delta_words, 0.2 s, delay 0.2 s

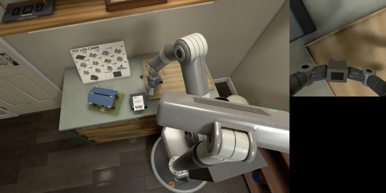R -3 1071 599, 0 100 0, 32 0 95, 28, tips 0 -27 158, 30 102 173, 0 24 159, -30 106 171. Base. Camera 1137, -7 89 45, 100 7 0

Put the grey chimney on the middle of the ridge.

R left 86 up 67 near 1 ccw 2 close 15t500504499i500492503m500494498r500493504 B500500500
